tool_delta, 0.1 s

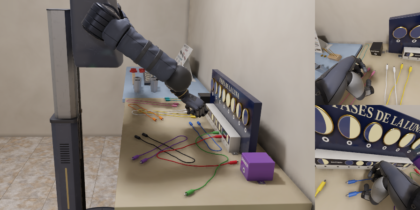R 203 498 1444, 13 94 31, 92 0 -38, 10, tips 17 29 106, 17 65 108, 6 44 74, -10 40 66, -21 39 60. L 45 394 1733, 24 94 -25, -72 0 -69, 12, tips 17 -28 106, 18 -66 108, 6 -43 74, -10 -40 66, -21 -39 60. Base. Camera 558, 1 30 96, 100 -2 0

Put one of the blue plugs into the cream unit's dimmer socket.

R502501503500500500500t500500500i500500500m500500500r500500500l500500500 L500500500500500500501t500501501i500500500m500500500l500500500 B500500500
